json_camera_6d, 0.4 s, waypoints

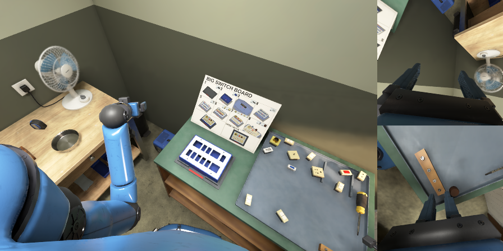R 625 513 604, 0 60 80, 76 -53 39, 24. L -243 -84 729, -7 -26 96, -100 7 -5, 94. Base. Camera 854, 0 -60 -80
{"right": {"position": [0.625, 0.513, 0.604], "rotation": [-0.653, -0.606, 0.454, 0.757, -0.525, 0.388], "gripper": 0.024}, "left": {"position": [-0.243, -0.084, 0.729], "rotation": [0.053, 0.964, 0.259, -0.996, 0.069, -0.053], "gripper": 0.094}, "base": [0.000, 0.000, 0.000]}

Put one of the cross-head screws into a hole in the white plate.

{"right": {"position": [0.624, 0.529, 0.627], "rotation": [-0.653, -0.604, 0.457, 0.757, -0.526, 0.387], "gripper": 0.024}, "left": {"position": [-0.243, -0.084, 0.729], "rotation": [0.053, 0.964, 0.259, -0.996, 0.069, -0.053], "gripper": 0.094}, "base": [0.000, 0.000, 0.000]}
